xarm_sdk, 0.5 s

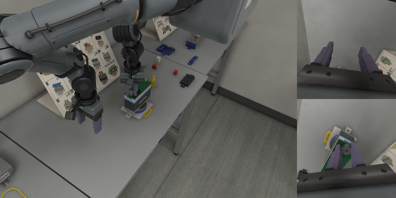R 243 57 143, 0 0 -100, 76 65 0, 24. L 243 312 173, 0 0 -100, 100 0 0, 65. Base. Camera -190 706 858, 34 -64 -69, -84 -54 8
right.set_servo_cartesian([243.0, 57.3, 143.1, -179.9, 0.0, 130.7])
right.set_gripper_position(220)
left.set_servo_cartesian([243.0, 312.4, 173.1, 180.0, 0.0, 90.1])
left.set_gripper_position(585)
base.move(0.0, 0.0, 0.0)

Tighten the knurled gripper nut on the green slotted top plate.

right.set_servo_cartesian([242.7, 56.9, 143.0, -179.9, -0.1, 63.8])
right.set_gripper_position(149)
left.set_servo_cartesian([242.9, 312.0, 172.9, 180.0, 0.0, 90.2])
base.move(0.1, 0.0, 0.0)
